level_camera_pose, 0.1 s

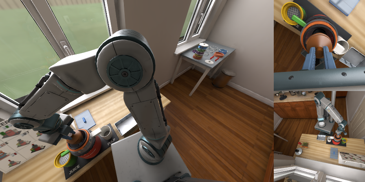R -329 486 135, -1 100 0, 21 0 98, 17. Base. Camera 775, 0 75 66, 100 0 0
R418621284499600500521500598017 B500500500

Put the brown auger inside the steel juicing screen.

R418625284499600500521500598000
